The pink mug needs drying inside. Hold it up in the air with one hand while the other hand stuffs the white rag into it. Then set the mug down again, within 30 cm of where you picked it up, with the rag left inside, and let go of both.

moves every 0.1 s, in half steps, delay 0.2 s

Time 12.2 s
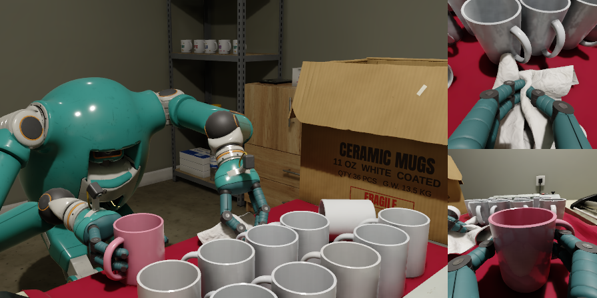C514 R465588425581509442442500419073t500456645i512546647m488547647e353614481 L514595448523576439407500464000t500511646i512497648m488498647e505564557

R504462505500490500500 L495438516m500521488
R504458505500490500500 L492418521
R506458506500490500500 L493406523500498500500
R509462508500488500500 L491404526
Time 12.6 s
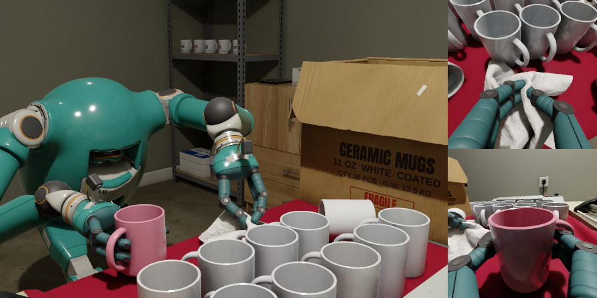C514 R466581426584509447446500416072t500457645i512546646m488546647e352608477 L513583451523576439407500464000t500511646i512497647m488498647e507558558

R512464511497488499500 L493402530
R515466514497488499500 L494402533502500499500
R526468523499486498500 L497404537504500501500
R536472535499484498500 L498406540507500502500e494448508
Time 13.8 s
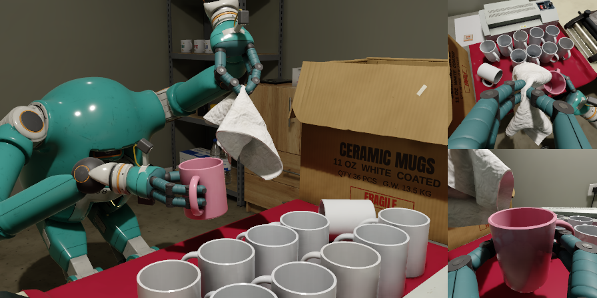C514 R494569454598501481481501402072t500457645i512546646m488546647e369600471 L511527473521581446407500464000t500511646i512497647m488498647e503525564

R569496566498480494500 L500500500
R564496563498480494500
R550496551499484496500
R534496535499490496500
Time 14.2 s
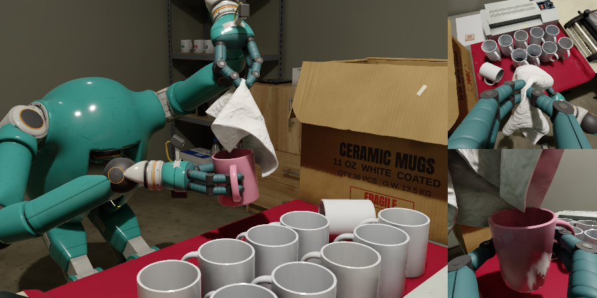C514 R509569468600496495495500400072t500457645i512546646m488546647e381600472 L511526474521582446407500464000t500511646i512497647m488498647e503524564

R518498517499494498500
hold
hold
hold
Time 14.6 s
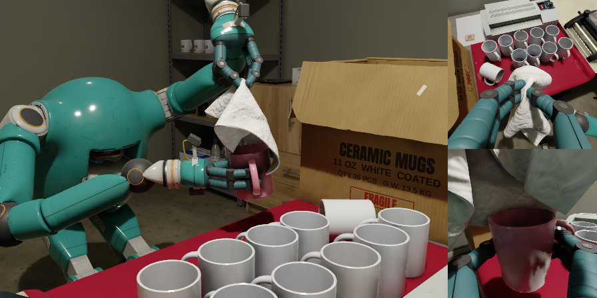C514 R514568473600495501501500400072t500457645i512546646m488546647e386598472 L511526474521582446407500464000t500511646i512497647m488498647e503524564

hold
hold
hold
hold
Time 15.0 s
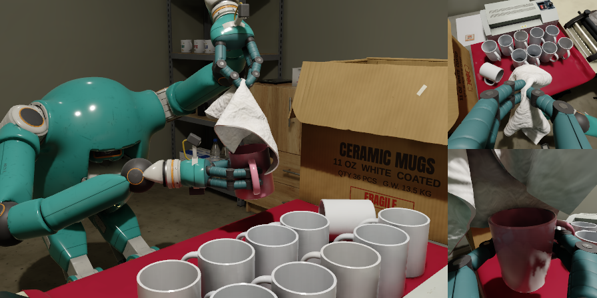C514 R514568473600495501501500400072t500457645i512546646m488546647e385598472 L511526474521582446407500464000t500511646i512497647m488498647e503524564

hold
hold
hold
hold
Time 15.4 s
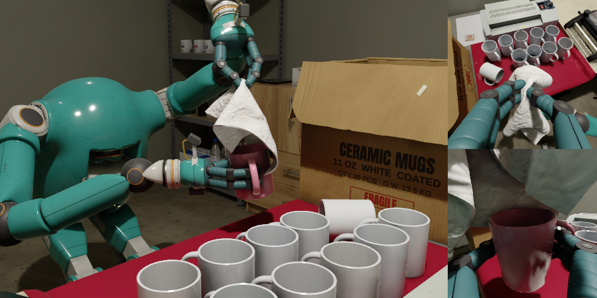C514 R514568473600495501501500400072t500457645i512546646m488546647e385598472 L511526474521582446407500464000t500511646i512497647m488498647e503524564

hold
hold
hold
hold
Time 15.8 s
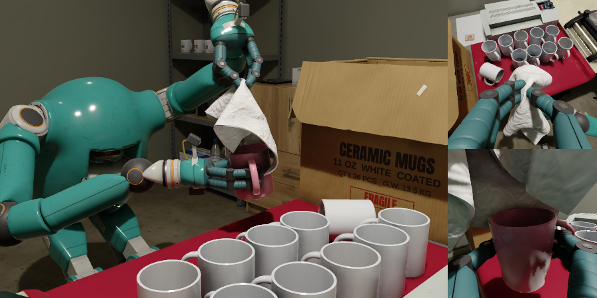C514 R514568473600495501501500400072t500457645i512546646m488546647e385598472 L511526474521582446407500464000t500511646i512497647m488498647e503524564

hold
L494516494503500501500
L488538489507500502500
L482562483512500505500
L479574479512500505500
L479572481512500505500
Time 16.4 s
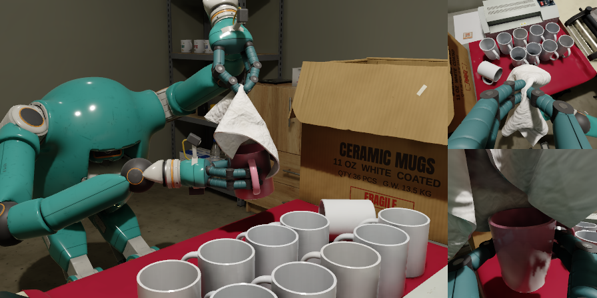C514 R514568473600495501501500400072t500457645i512546646m488546647e385598472 L509532472520584449407500464000t500511646i512497647m488498647e502527561

L486564488509500503500
L492554494508502504500
L496548495507502502500
L497544497505500503500
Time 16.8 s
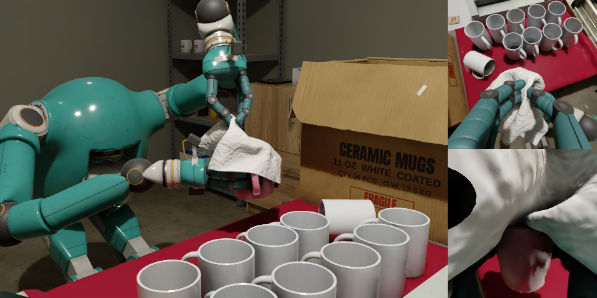C514 R514568473600495501501500400072t500457645i512546646m488546647e385598472 L506547469517588456407500464000t500511646i512497647m488498647e502533558

L497536499
L501520502503500501500
hold
hold
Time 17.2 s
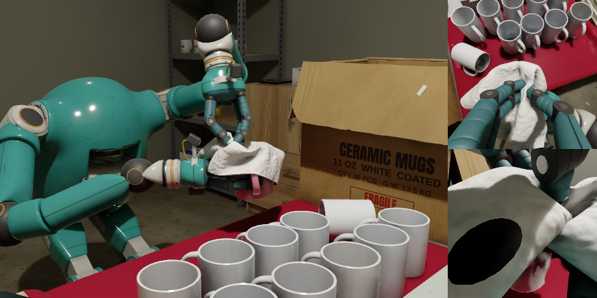C514 R514568473600495501501500400072t500457645i512546646m488547647e385598472 L505555469516590458406500465000t500511646i512497647m488498647e503537558

L500502500
hold
hold
L500500500
Lt500474485
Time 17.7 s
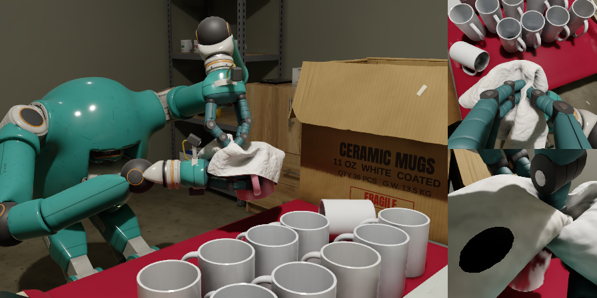C514 R514568473600495501501500400072t500457645i512546646m488547647e385598472 L505555469515590459406500465000t500511646i512497647m488498647e503537558

L499498503t500481490i500513492m500513492
L499494504t500498496i500496497m500495497
L498490507t500511499i500483499m500483499
L497484509497500499500t500515500i500480500m500480500
L496470514t500515502i500482501m500480501
L496452520497498499500t500507501i500491501m500490501
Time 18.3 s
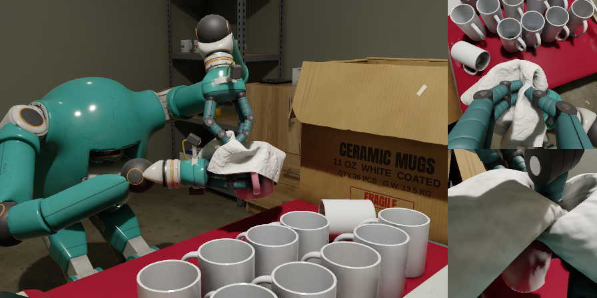C514 R514568473600495501501500400072t500457645i512546646m488547647e385598472 L505553470516590459406500465015t500518645i512485646m488486646e503536559

L505442522491498497500t500502500i500498500m500497500e512486517
L517444520481500493500t500499500
L521456512481502493500m500501500
L517470507486500494500
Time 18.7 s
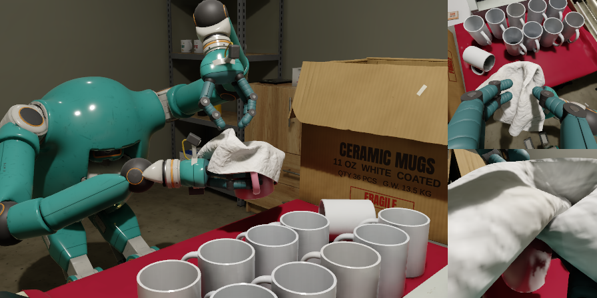C514 R513568473600495501501500400072t500457645i512546646m488547647e385597472 L506542474518586452407500464031t500525645i512477647m488476646e506533562

L507484502491500497500
L501494502
hold
hold
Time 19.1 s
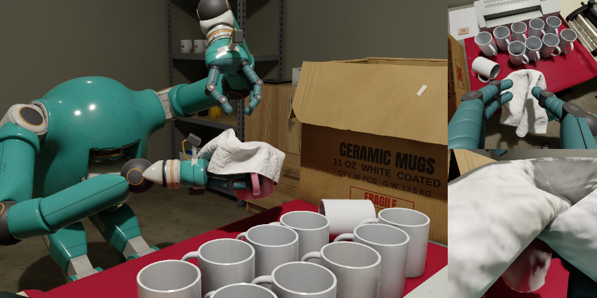C514 R514568473600495501501500400072t500457645i512546646m488547647e385598472 L508538475521582446407500464030t500524645i512477647m488477646e509533565

hold
L500500500
Lt500492501i500502502m500502502
Lt500475502i500501506m500503506
Lt500455496i500505508m500510507
Lt500447486i500515505m500514506
Lt500459483i500512503m500511503
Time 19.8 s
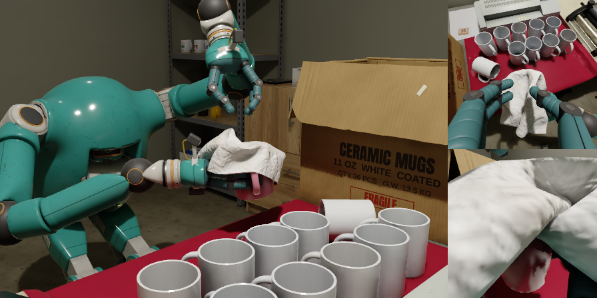C514 R514568473600495501501500400072t500457645i512546646m488547647e385598472 L508538475521582446407500464016t500510648i512477651m488478650e509533565

Lt500476486i500509501m500507501
Lt500482488i500508500m500507500
Lt500484489i500508499m500507500
Li500507500m500507500
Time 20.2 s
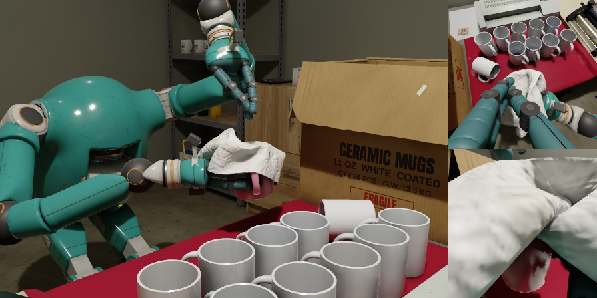C514 R514568473600495501501500400072t500457645i512546646m488547647e385598472 L508538475521582446407500464000t500480644i512478657m488478657e509533565

R500498500494500500500 L496512499505500503500t500486489i500507500m500507500
R499496496488502502500 L490528501512500505500t500485489m500505500
R499496492482502502500 L485548499516500505500t500486489i500507499m500508499
R499496490475502502500 L484562495519500507500t500484487i500507499m500509499
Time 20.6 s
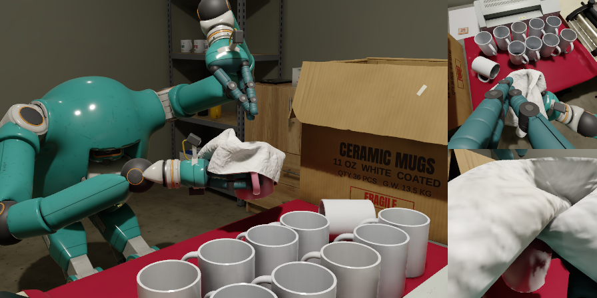C514 R514568473600495501500497400072t500457645i512546646m488547647e385597472 L508540475520583448407500464000t500480644i512476658m488476658e508534564

R498498488473502502500 L491564490519500507500t500484487m500507499
R499496490473502502500 L500558485512500505500i500505500m500508499
R498496492480500502500 L508554480507500502500i500506500
R499498496486500502500 L514552479504500501500t500483487i500508499m500510499
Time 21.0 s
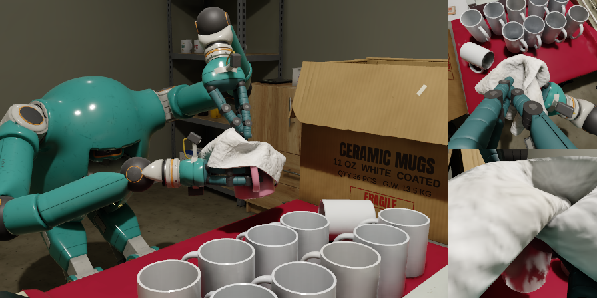C514 R513568470600496499499480402072t500457645i512546646m488546647e384592469 L505552474515590459406500465000t500480643i512476658m488477658e506538560

L515546481503500501500i500511499m500511499
L515540482t500482487i500514498m500512499
R501496502498500501500 L515538482t500480485
L513538483t500478485i500514498m500516497
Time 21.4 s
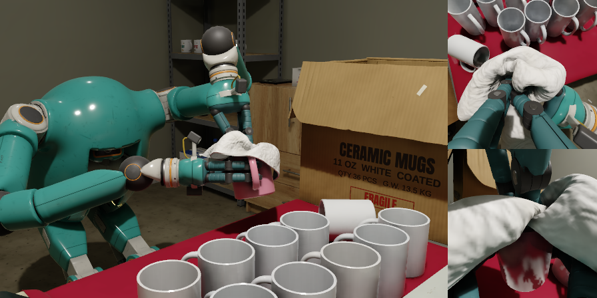C514 R513568469600497499499471404072t500457645i512546646m488546647e383591468 L508563470514591462407500464000t500480644i512477658m488477658e505542558

L514534485500500500500t500476482i500511498m500517497
L513528488t500475481i500513498m500518497
L508516491t500476481i500515497m500522496
L501504497t500475479i500516497m500524495
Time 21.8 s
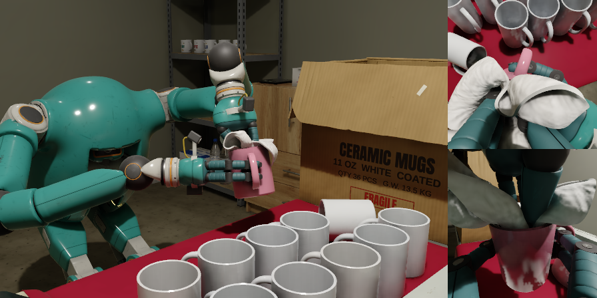C514 R513568469600498499499471404072t500457645i512546646m488546647e383590468 L511571466514591462407500464000t500477643i512477658m488477658e504545557

L496486506t500474478i500518497
L489468512t500472475i500520496m500526494
L487454517t500471475i500518497m500526494
L485446519t500475479i500512498m500515497
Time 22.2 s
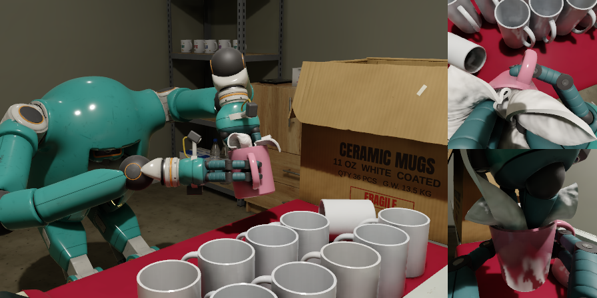C514 R513568470600497500499471404072t500457645i512546646m488546647e383590468 L511570466514591462407500465000t500476642i512477657m488478658e504544557

L486440521497500499500t500485489i500510499m500513498
L486436523495500497500t500488492i500510499m500513498
L487428525491500497500t500489492e509478514
Re499500496 L488424527489500497500t500489492i500510499
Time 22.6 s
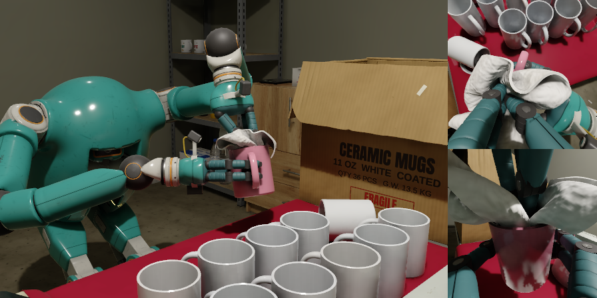C514 R513568470600498499499471404072t500457645i512546646m488546647e383590468 L508558470515591460406500465000t500476642i512475658m488476657e505538560

L489436525491500497500
L493450519492500496500t500487491
L497476509t500487491i500510499
hold
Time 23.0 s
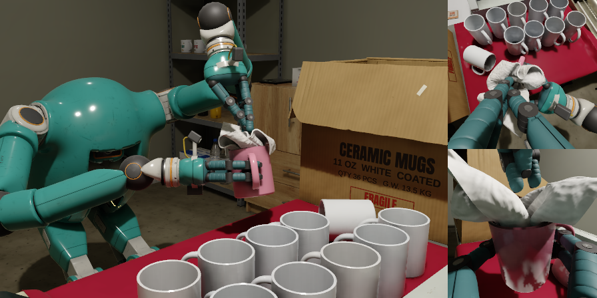C514 R513567470600498500499471404072t500457645i512546646m488546647e383590468 L506544475517587454407500465000t500478643i512476658m488478657e507533563

Li500509499m500512499
L498500501t500488490
Lm500511499
Lm500507499
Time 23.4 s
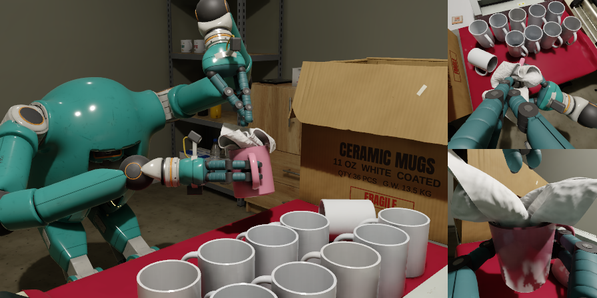C514 R513568470600498499499471404072t500457645i512546646m488546647e383590468 L506542476518587453406500465000t500478643i512476658m488477658e507533563

Lt500486488i500508499m500508499
L497500509t500485487
L491502526t500485486
L484504549i500507499
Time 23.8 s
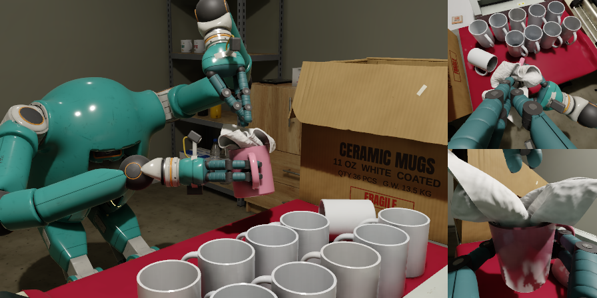C514 R513568470600498499499471404072t500457645i512546646m488546647e383590468 L506542476518587453406500465000t500479643i512477658m488477658e507533563

L476508571503500501500e542494547
L474520571t500481482i500506499m500507499e545490557
L482542550505500503500t500484485i500504500e536510541
L493558517i500505500
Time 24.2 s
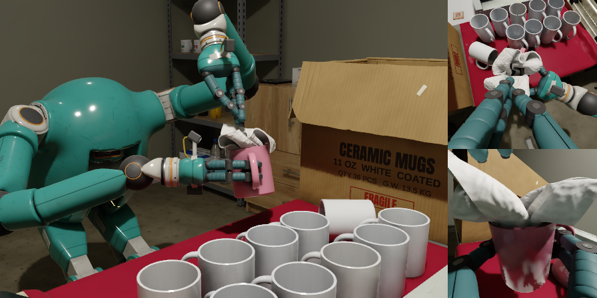C514 R513568470600498499499471404072t500457645i512546646m488546647e383591468 L502543487518587454407500464000t500480642i512478657m488478658e516533572

L505566488505500503500t500484486
L513546469505500503500t500484487i500510499m500507499
L518514450t500483487i500511499m500507499
L520490439503500501500t500483488i500512499m500508499
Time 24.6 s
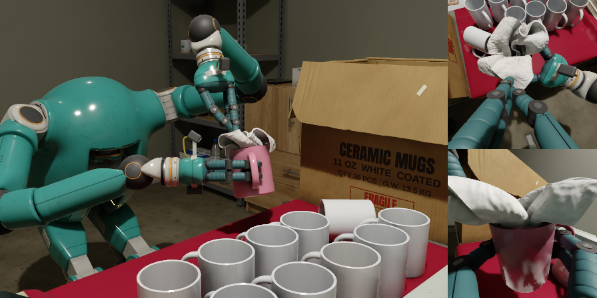C514 R513568470600498499499471404072t500457645i512546646m488546647e383590468 L501555490517588456407500464000t500480642i512477658m488478658e518539573

L521482434t500482488
L520490439503500501500i500512498
L519508448504500501500t500480486m500508499
L516526459504500501500
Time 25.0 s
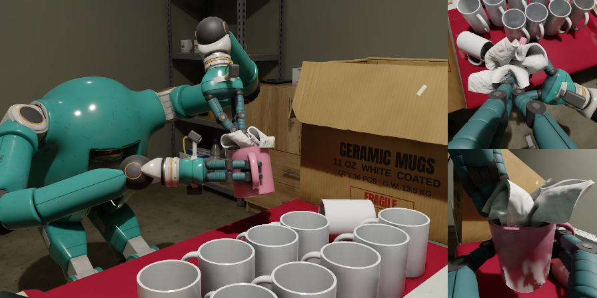C514 R513568470600498499499471404072t500457645i512546646m488546647e383590468 L505554477515590458407499465000t500481643i512479658m488479658e509535564

L512540473
L510548484502500499500t500481487i500513498
L510548486t500480486i500515497
L510542486t500481487i500516497
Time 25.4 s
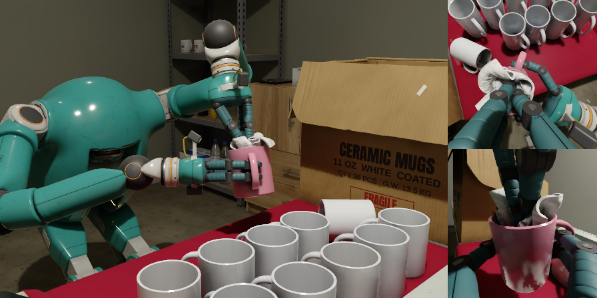C514 R513568469600498499499471404072t500457645i512546646m488547647e383590468 L509560470514591461407500464000t500480644i512479657m488479658e505538559

L512538486500500500500t500482488i500517496
L509528489t500483488i500518495
L506514494t500482487i500519495m500509499
L500496500t500483488i500519494m500510498
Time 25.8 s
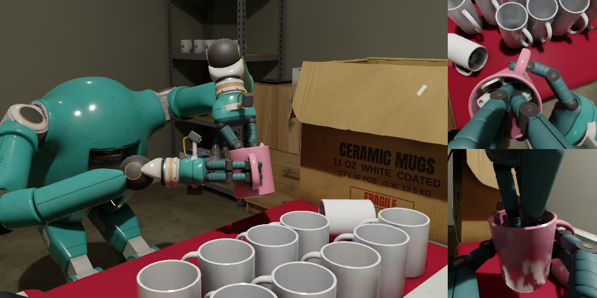C514 R513568469600498499499471404072t500457645i512546646m488547647e383590468 L511569467514592462407500464000t500480644i512480657m488479658e505541558

L494480508i500519494m500512498
L490464514t500484489i500520494m500514497
L487450517i500523493m500513498
L486442521498500501500i500520495m500511498
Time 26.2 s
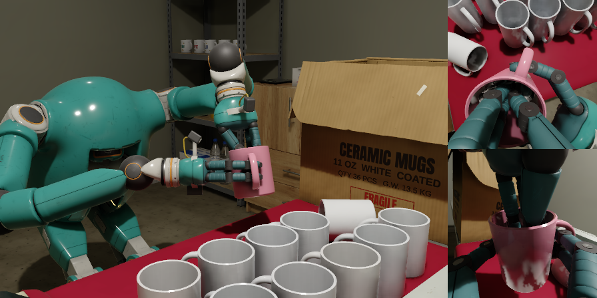C514 R513568469600498499499471404072t500457645i512546646m488547647e383590468 L510568468514591462407500464000t500479643i512483656m488479657e505540559

L486438523496500499500
L489434525492500496500i500511499m500510499
L489430525490500495500t500485490i500511498m500511498
L491438524491500497500i500509499m500510499
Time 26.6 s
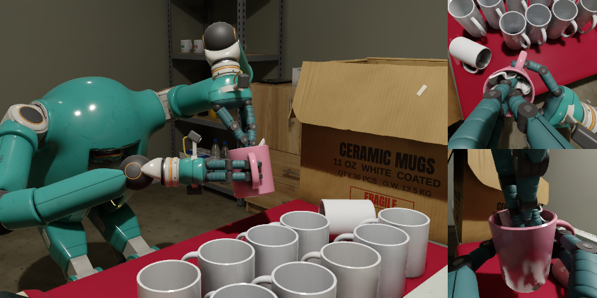C514 R513568470600498499499471404072t500457645i512546646m488547647e383590468 L508555472515590460407500464000t500478643i512483656m488479657e506534562

L493452519491500499500m500507499
L495470510493500498500m500509499
L497486505497500499500i500511499m500510499
Li500510499m500510498
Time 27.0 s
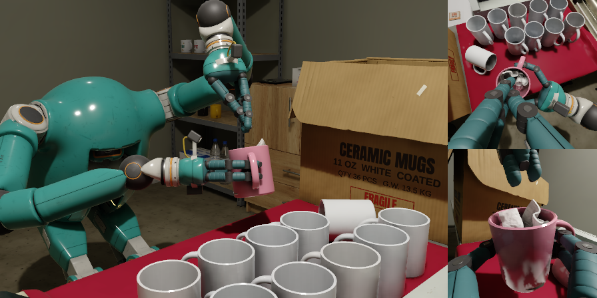C514 R513568470600498499499471404072t500457645i512546646m488547647e383590468 L506543476517587454407500464000t500477643i512479657m488476658e508530566

L500500500t500486491i500508499
Li500508499m500508498
R497502497503500501500 L501496508t500487491i500509499m500507499
R491506492507500502500 L500488527t500488492
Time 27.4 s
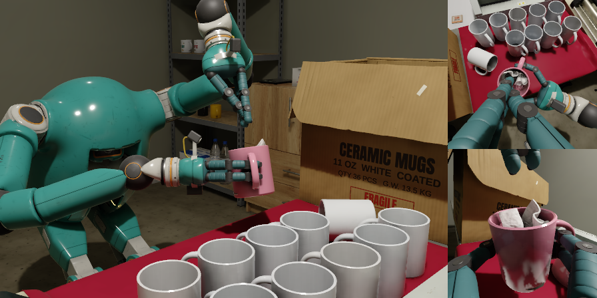C514 R513568470600498499499471404072t500457645i512546646m488547647e383590468 L506542476518587453407500464000t500477643i512476658m488479657e508529566

R485514486514500506500 L501476550
R477522480522500510500 L500466571503502501500m500507500
R473528475526500510500 L498464574t500488492i500509498
R471530474527500512500 L500470561i500509498m500506500e520480538
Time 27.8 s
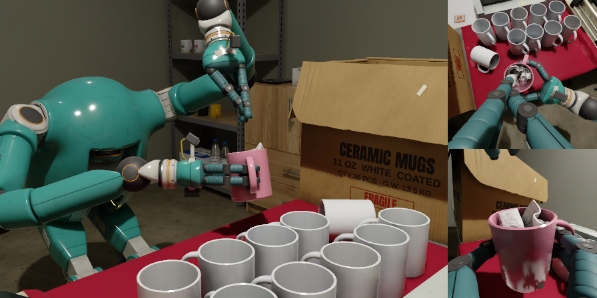C514 R511570467600501499500478402072t500457645i512546646m488547647e380588467 L506539483518587453406500465000t500477643i512477658m488478657e513528572

R476536476525500511500 L500482538503500501500t500489492i500509498m500508499e512482530
R482544483517500507500 L499492517i500509497m500510499e502486514
R491548490509500503500e485502500 Li500508497m500511499e499494503
R497544497e492508502 Lm500510499
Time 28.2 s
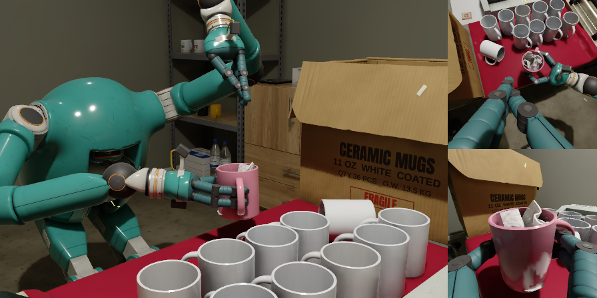C514 R506578462600509500501497400072t500457645i512546646m488547647e373586465 L506533495517587454406500465000t500479644i512478658m488478658e516525578

R500532500 Lt500487491i500504498
R500526500501500502500 Lt500487491i500507498m500510499
R500514500 L500500500i500505499m500510499
Lt500488492
